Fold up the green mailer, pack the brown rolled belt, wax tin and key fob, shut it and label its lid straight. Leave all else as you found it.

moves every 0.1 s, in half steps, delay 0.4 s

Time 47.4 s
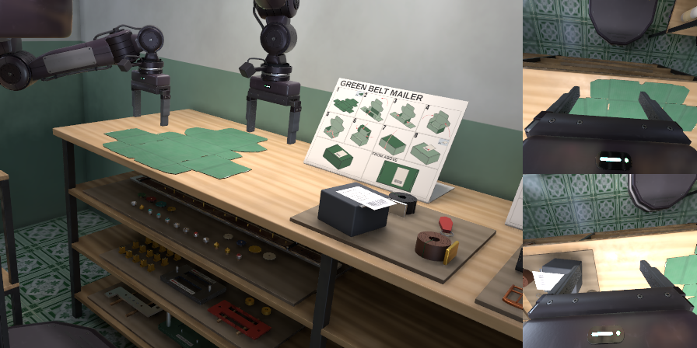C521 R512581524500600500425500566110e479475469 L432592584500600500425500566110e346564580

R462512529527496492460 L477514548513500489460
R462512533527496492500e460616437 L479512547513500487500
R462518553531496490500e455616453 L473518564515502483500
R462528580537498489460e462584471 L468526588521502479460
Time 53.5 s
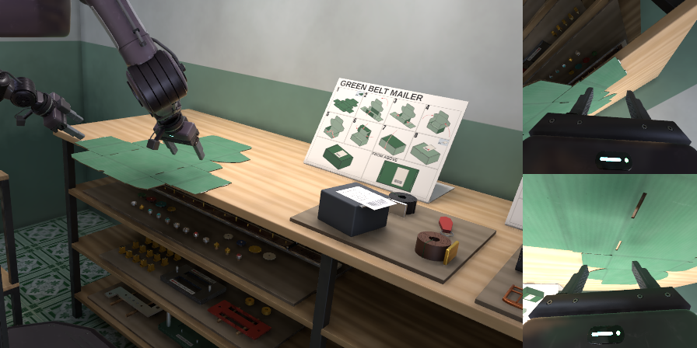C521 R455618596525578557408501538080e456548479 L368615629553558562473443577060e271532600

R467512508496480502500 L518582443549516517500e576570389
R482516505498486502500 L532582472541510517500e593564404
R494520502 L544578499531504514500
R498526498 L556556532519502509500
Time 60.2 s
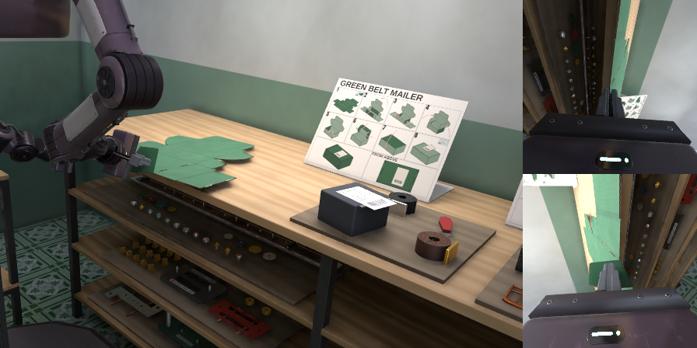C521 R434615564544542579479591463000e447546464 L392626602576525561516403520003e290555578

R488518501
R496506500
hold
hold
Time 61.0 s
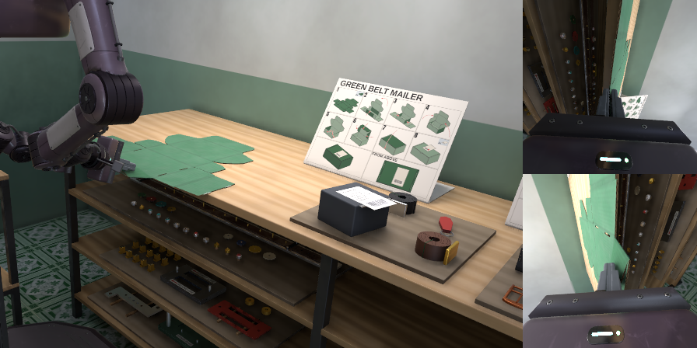C521 R423621570544542579479591464000e438555471 L392626602576525561516403519003e290555578

R566446450493498512540 L500502500
R568464471488500523540 L500506500
R567478495482500535540 L500510500
R561486512477498542540e580382498 L500510502
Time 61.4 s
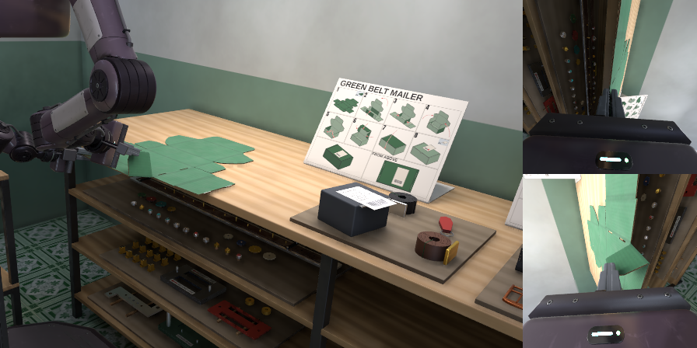C521 R429607564543543579479590463000e445548465 L392626602576525560516403520003e290555578

R553490516475498540540e564388504 L500510502
R545492513478498535540 L500514502
R541492511480498533540 L500516502
R541494513478498535531 L500516504
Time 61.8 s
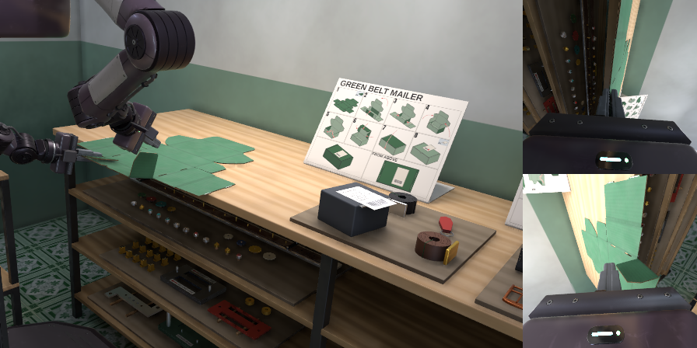C521 R443600559532559574462579453000e462527457 L392627602576524561515403519003e291556577

R541494515475498536500 L502518504
R543494517475498538500 L502518506
R544492523473498544500 L504520506
R548490527469496548500 L505520508
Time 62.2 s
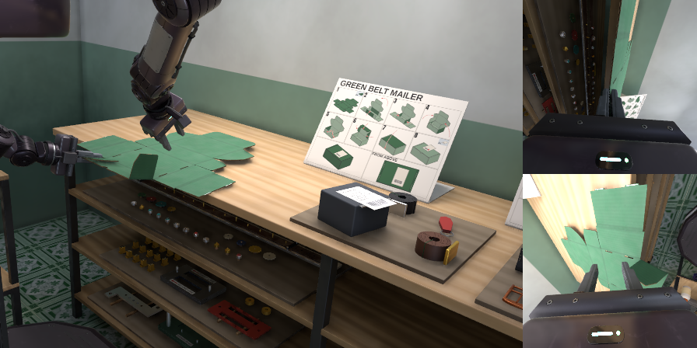C521 R454598562513576563444558441050e472506458 L392628602576523561514403518003e292556577

R546488533466496552500e534548591 L507520511
R540486535466496552500 L507520513
R532484536466496550500 L509518513
R522484536469496548500e526512638 L509516515
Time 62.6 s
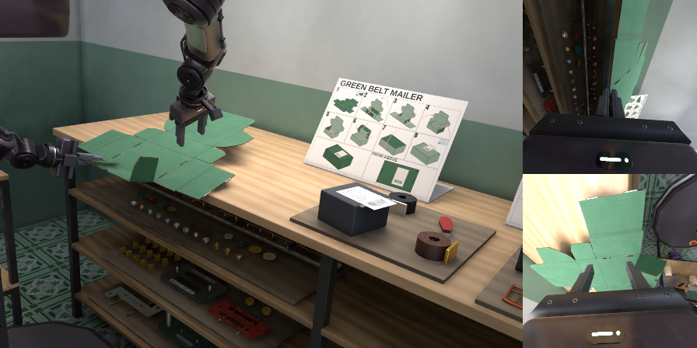C521 R464597566487587547432527432060e475506463 L393630603576523561515403519003e293557576

R512484531473496540500e521488632 L509512513
R506484524478496531500e510472613 L507510513
R497488518480498525500e505462603 L507506511
R499488516482498523500e496454608 L507504511
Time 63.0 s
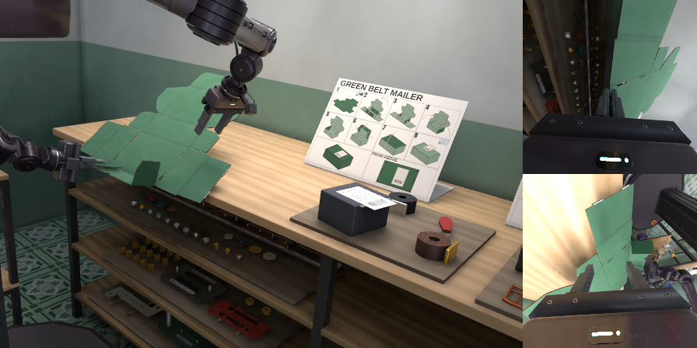C521 R473593573453585525432483429060e482516485 L394633604576524560516403519003e295558576

R505488512487498517500e489460595 L505504510
R505492508e493478550
R500498500
L504500506
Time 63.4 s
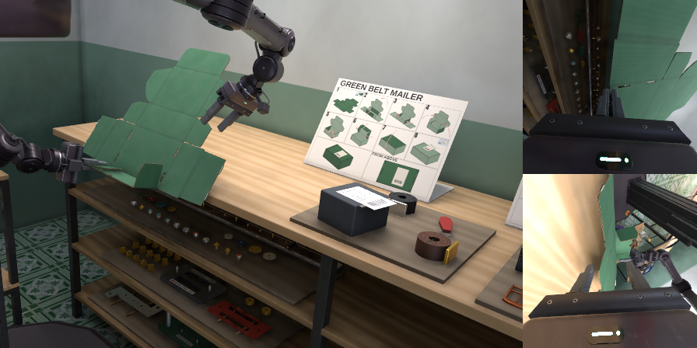C521 R474591578434574510441456432060e485510511 L395635605576525560516403520003e297559576

hold
hold
hold
R496500500
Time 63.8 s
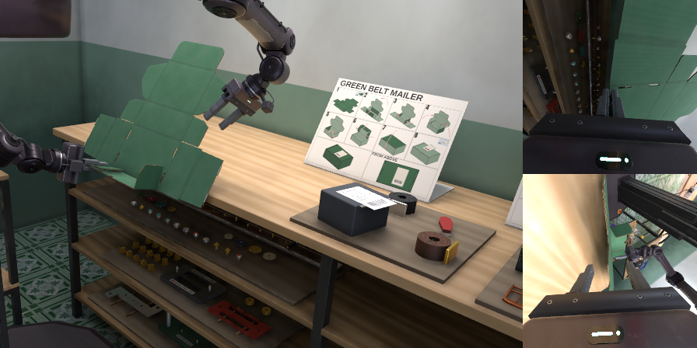C521 R475589580430571506444450434060e484505523 L395635606576525559516403520003e297559577

hold
hold
hold
R474534504496500504500e491512519
R451566509492502505500e486522531
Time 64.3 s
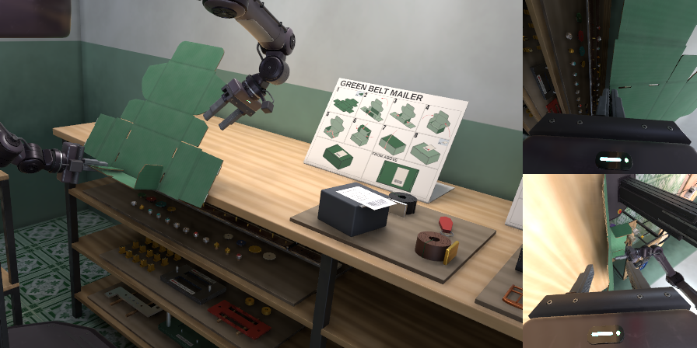C521 R475589580430571506444450434060e484505523 L395635606576525559516403520003e297559577

R447564508494502504500e491520517
R456546503498500502500e498516504
R474524498
hold
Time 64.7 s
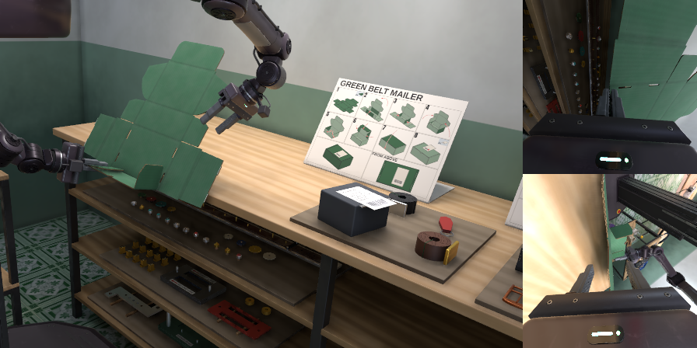C521 R471595580428570505445448435060e483506524 L395635606576525559517403520003e297559577

hold
R498498500500500500460
R498500500500500500460
R498500500500500500460
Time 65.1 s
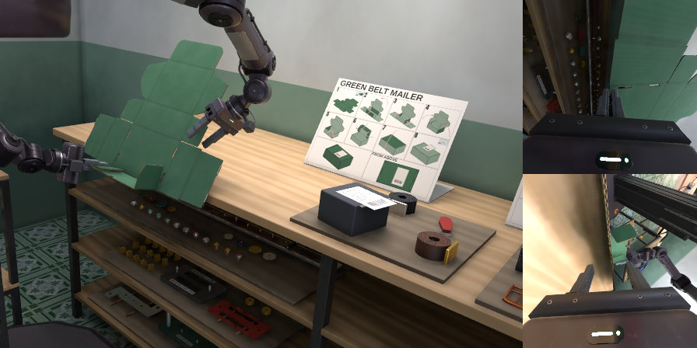C521 R464603581427569504445446436060e482509526 L395635606576525559517403520003e297559577

hold
R498498500500500500460
R498498500500500500463
hold
hold
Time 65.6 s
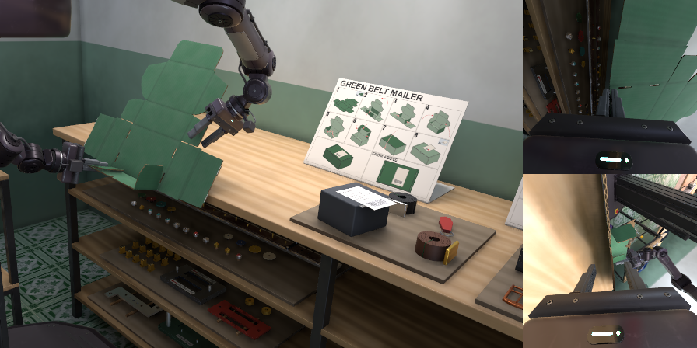C521 R464603581427569504445446436045e482509525 L395635606576525559517403520003e297559577

hold
hold
hold
hold
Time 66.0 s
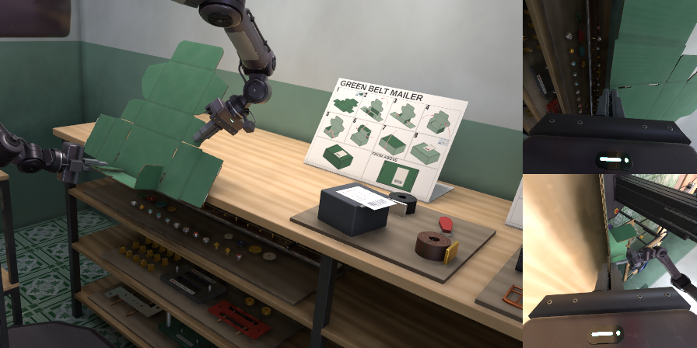C521 R464603581427568504445445436003e482509526 L395635606576525559516403520003e297559577

R496504506499510492500 L497496510491498509500
R491506511497520484500 L491492513481498519500
R487508515497526480500 L487490515476498522500
R487510519497526480500 L487490517476498522500e463474546
R485510521499524480500 L485488519477498520500e469474546
R484512523499524480500 L485488519477498520500
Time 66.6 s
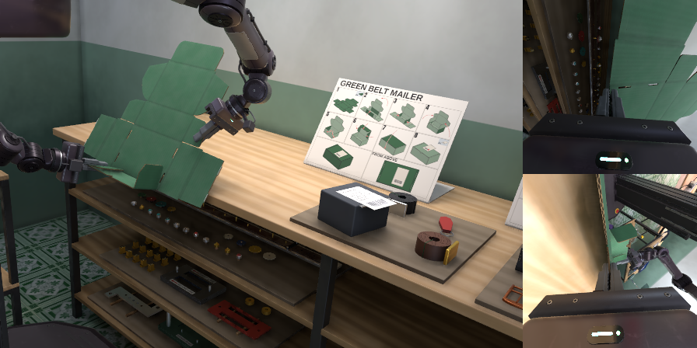C521 R464603582429570505443446438002e482510523 L395635605576529559519404522003e295558578

R485514521499526480500 L487488517479498521500
R483516519499526480500 L487490517479500521500
R481516519501526482500 L487490517476500522500
R481518519501526482500 L489490517476498522500
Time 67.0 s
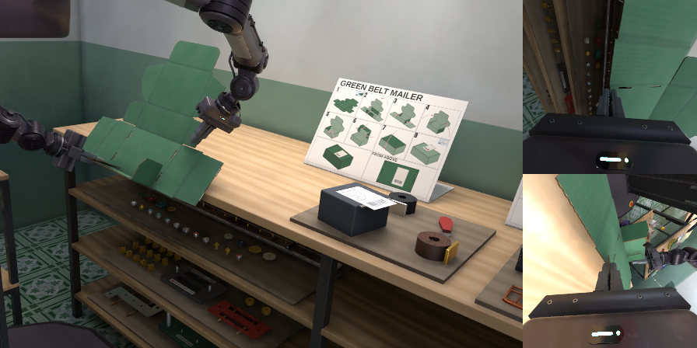C521 R461605585441579517425454452002e485512510 L391633607569550552533414539003e286552587

R481518517501526484500 L489490515479498521500
R481518515501526484500 L491492515479500521500
R483520513501526484500 L493492512476500522500
R483522511501526486500 L493492512476500522500
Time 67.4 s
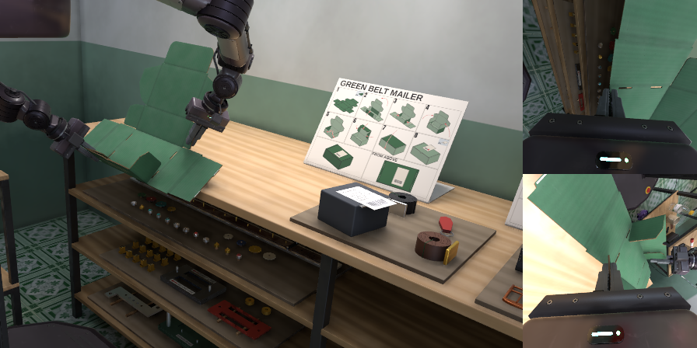C521 R458607588456586527412464469002e484514503 L388630610560569540546429553003e281546595

R483522511503526486500 L495492510478500523500
R483522509503526486500 L497492508478500523500
R485522507503526486500 L500494506478498523500
R490524505503524488500 L504492506478498523500
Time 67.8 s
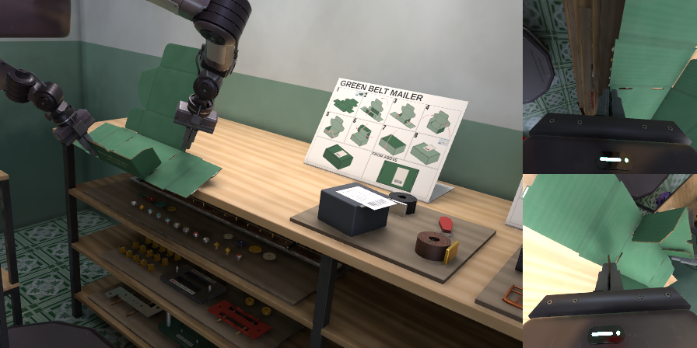C521 R455611591473590535404476489002e483517500 L387627612549583527555447565003e279541602

R494524504503526488500e491518509 L506492506476500522500
R494524502503526488500e491520511 L508494503476500522500
R496526500505526488500e489524509 L512494501476500522500e595540521
R498526500505524488500 L512492499479502521500e591520540
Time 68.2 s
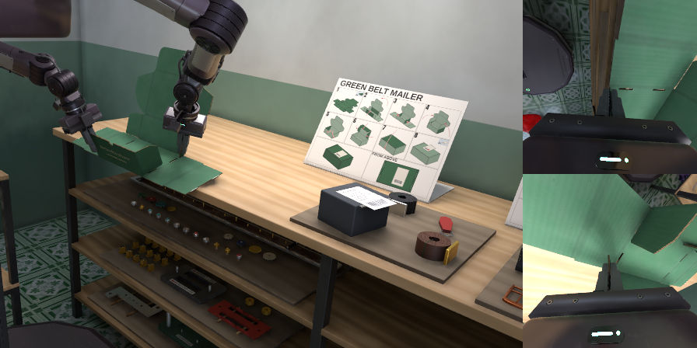C521 R453616593491591541402485509002e481521499 L386625613535593511562468572003e283544604

R500518500509514489500 L508496499487502515500e560504536
R500514498511504489500 L504498498e524496524
R498514496511500489500 L500498498
R498512494511500489500
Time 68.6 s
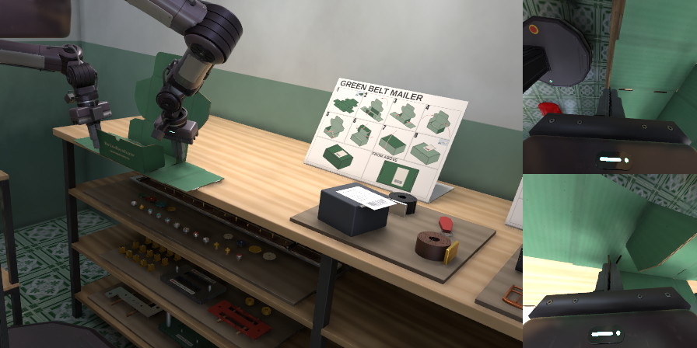C521 R451621594507589544405493530002e479526501 L388623615520598494564491576003e300554605

hold
R500510496
hold
hold
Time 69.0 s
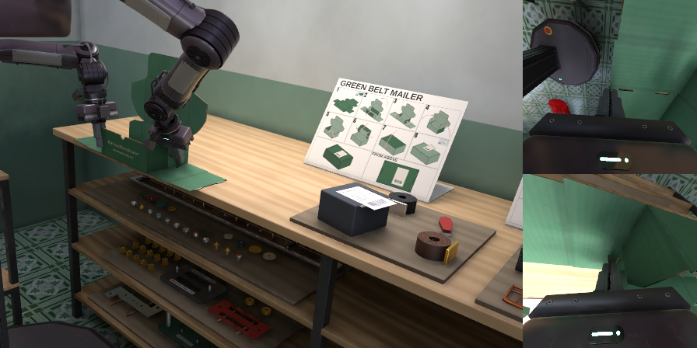C521 R451623594518584552407498536002e478528499 L390623615514598489565499576003e307554610

R500510496502498494500
hold
L496500496
hold
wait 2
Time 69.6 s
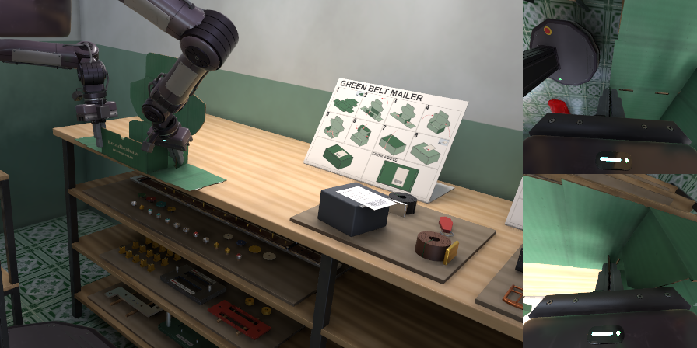C521 R451623594519583552407498536002e478528499 L390623615514598489565499576003e307554610

L498498498498500502540
L498498498498500502540
L498500498498502500540
L498500498498502500540
R500510496 L500498500500500502537
L502498500
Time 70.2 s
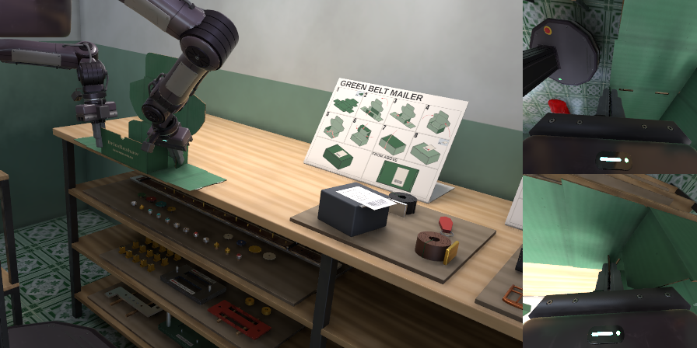C521 R451623594519583553407498536002e478528499 L389623615514598489565499576003e306554610

L500500498500500500500
hold
L491490513504500502500e503492518
L479476537507502509500e502468556
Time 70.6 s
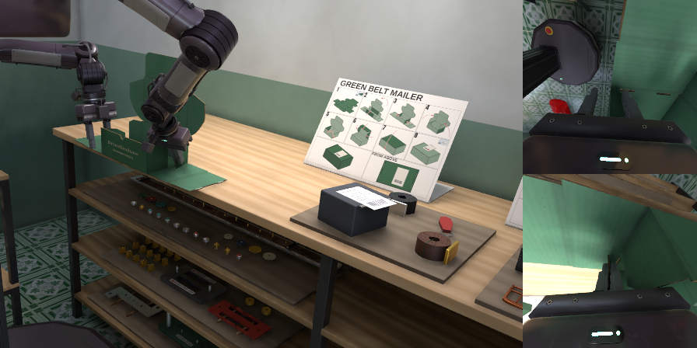C521 R451623594519583553407499536002e478528499 L389623614514598488565500576051e307554610

L480478563508502503460e485440577
L494492586501498482460e456436557
L507500601491496463460
L514492611479496452500
